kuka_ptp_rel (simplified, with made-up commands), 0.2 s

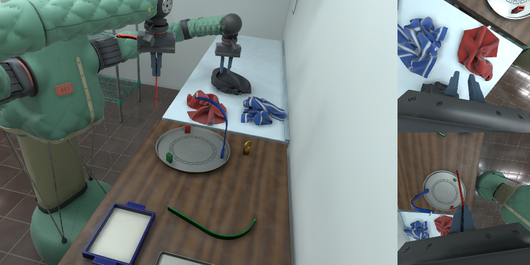R joints 124 29 -91 113 126 -90 -44, 556 34 353, -4 5 -100, -78 -63 0, 3. L joints 110 85 -89 120 102 -106 -20, 559 525 214, 0 0 -100, -83 -55 0, 22. Torso joints 549. Base. Camera 1115 -634 716, -41 72 -56, 84 54 8

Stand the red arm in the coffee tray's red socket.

R: PTP_REL {A1 -1.78, A2 -1.01, A3 2.26, A4 -0.52, A5 2.09, A6 0.39, A7 -5.81}
R: GRIP(0.2)
